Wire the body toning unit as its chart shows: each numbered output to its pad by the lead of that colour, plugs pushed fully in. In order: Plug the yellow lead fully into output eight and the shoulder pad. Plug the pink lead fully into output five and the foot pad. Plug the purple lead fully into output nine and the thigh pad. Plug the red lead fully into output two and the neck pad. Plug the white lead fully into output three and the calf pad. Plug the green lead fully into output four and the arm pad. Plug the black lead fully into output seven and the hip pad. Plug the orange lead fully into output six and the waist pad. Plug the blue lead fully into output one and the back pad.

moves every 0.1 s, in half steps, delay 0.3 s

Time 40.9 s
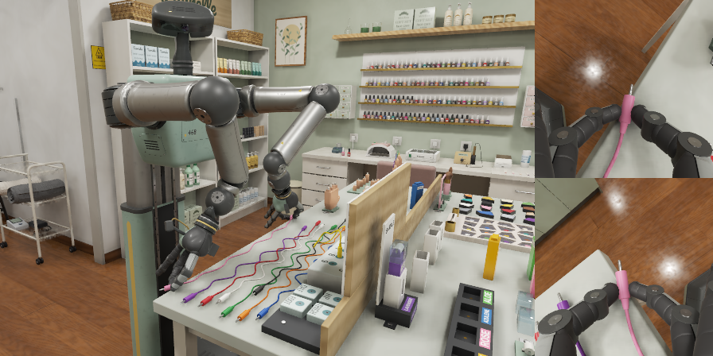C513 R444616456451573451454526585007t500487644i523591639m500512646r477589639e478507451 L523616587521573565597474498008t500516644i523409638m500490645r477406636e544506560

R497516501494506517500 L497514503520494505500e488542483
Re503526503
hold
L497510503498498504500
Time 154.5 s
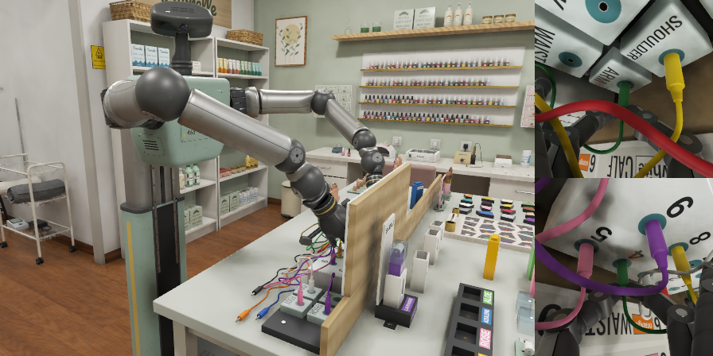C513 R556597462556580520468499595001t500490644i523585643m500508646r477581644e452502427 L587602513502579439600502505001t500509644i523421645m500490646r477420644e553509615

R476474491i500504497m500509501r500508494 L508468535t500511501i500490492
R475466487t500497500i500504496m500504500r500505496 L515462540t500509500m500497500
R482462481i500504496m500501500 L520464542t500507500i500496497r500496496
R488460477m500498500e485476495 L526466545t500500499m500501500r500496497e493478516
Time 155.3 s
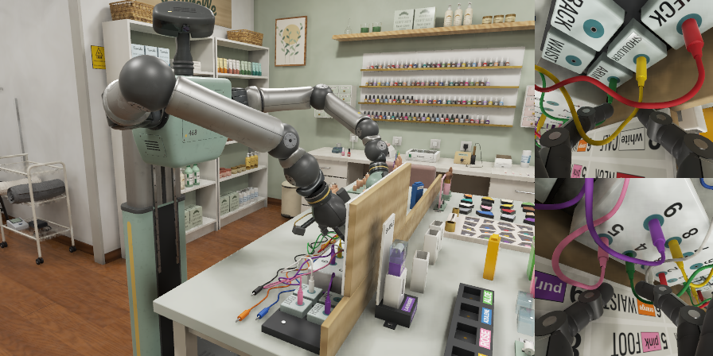C513 R551587456555581520468499595020t500480645i523597634m500518647r477600631e444495423 L593592526500580440600503505023t500522645i523397629m500482647r477400631e550502626

R440494497486480516500i500501499 L477490555530516492500t500499500
R438502500486478516500 L476492553532516493500e500474487
R437502502486478516500i500503498e490494498 L475492555533516491500e500480487
R436500501486478516500e492496498 L475492555533516491500
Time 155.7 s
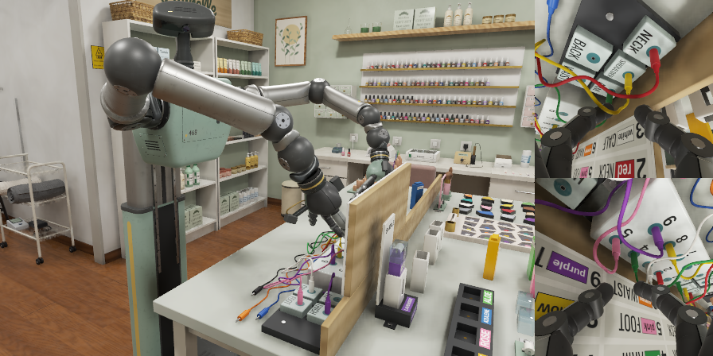C513 R542582453547586519459502591019t500480645i523602630m500517647r477600631e439488423 L592588539500589454600498496019t500519645i523398630m500482647r477397629e548496629

R435500503487476518500i500501498 L475492555533516491500e500480485
R437500502485478518500 L475492555533516491500e501488487
R437500502486478516500e498496499 L475492555530516492500m500500499e500490485
R437500502486478516500i500501500e496502498 L476492553530516492500
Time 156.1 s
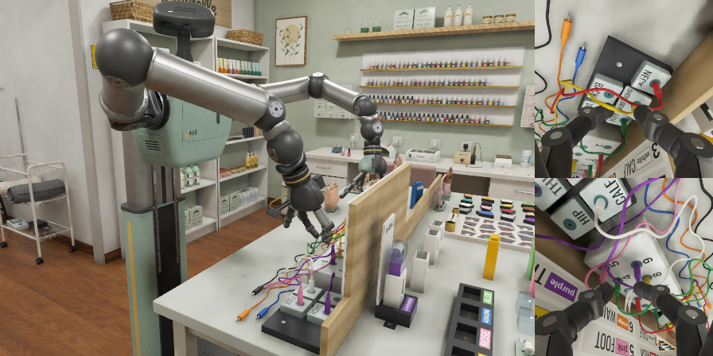C513 R528582453533593517444505583019t500480645i523602629m500517647r477600631e435485423 L587586551502597476598494483019t500519645i523398630m500483647r477397629e547492628

R436504501485478518500i500499501e503490503 L474492552533516491500e500472476
R437504502486478516500i500500501e507482510 L474494552533516491500m500499500e499470473
R439506503488478517500e507486508 L476496553530516492500e500476476
R439516503488478517500e510506502 L475498555530516492500
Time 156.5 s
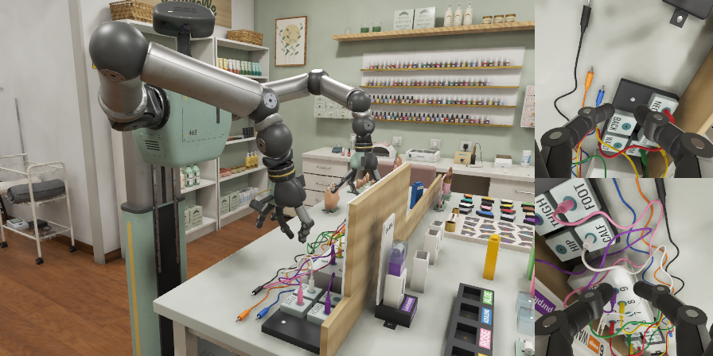C513 R514582453519598511430505571019t500480645i523603628m500517647r477600631e434483423 L583585564507600499595493469019t500519645i523398630m500483646r477397629e547488627

R443528505486480516500e515514500 L475504555533516491500
R455540502490486513500e518520499 L475522550530514492500
R469548501494490508500e522522501 L477538546527514493500
R482552501496494505500 L483550532518508495500
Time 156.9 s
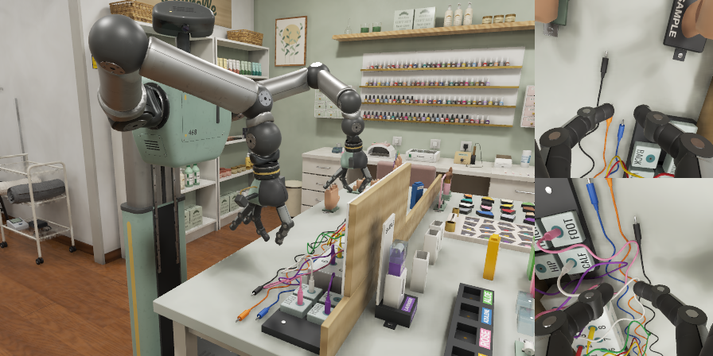C513 R502584453507600505420503560019t500480645i523603629m500517647r477600631e434481423 L578584575514597518590495458019t500519645i523398630m500483646r477397629e546484624

R493552501 L491558516510504498500
R497552501 L497562507
R500550500e512542492 L499558502
R497544501e507548490 L497552501
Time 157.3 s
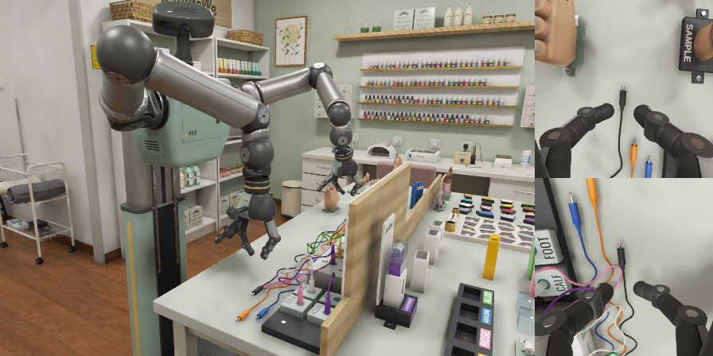C513 R494596454500600499415500552019t500480645i523603629m500517647r477600631e439488423 L574593585522591535586499448019t500519645i523398630m500482646r477397629e549488617

R497536501 L496544500e509536489
R498518499 L496524500
R497504501 L497508501
hold
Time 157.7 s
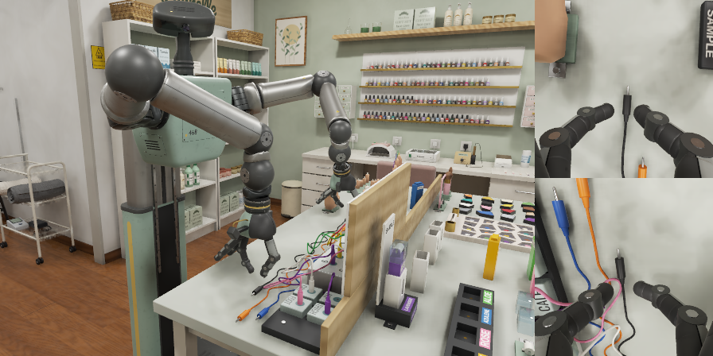C513 R495606454500600499415500553019t500480645i523603629m500517647r477600631e440494422 L574604585522591536585500448019t500519645i523398630m500482646r477397629e551493615

hold
hold
hold
L498496499
